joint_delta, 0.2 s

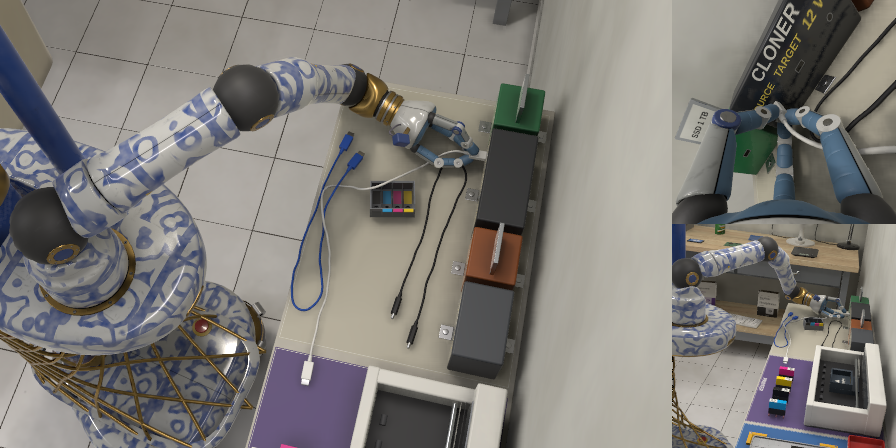R joints -53 73 17 72 -114 78 -46, 552 475 36, 98 -8 -19, -20 -9 -98, 3, tips 0 -14 144, 4 5 144, -6 5 143. Torso joints 507. Base. Camera 679 -269 1303, -21 37 -90, 91 41 -4

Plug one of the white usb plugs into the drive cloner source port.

R500497500506503501502497t500508497i491491494m509493495 B500500500
